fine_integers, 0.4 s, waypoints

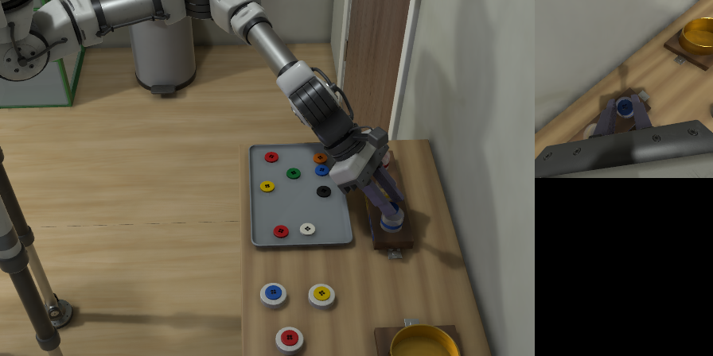R 759 -481 79, 43 -56 -71, -79 -61 0, 27. Base. Camera 238 -1142 975, 28 64 -72, 92 -40 0
75949,-48051,7917,23612,-11688,9711,2653,0,0,0

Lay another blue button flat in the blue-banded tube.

76281,-48279,7287,23541,-11781,9682,2160,2,-4,0
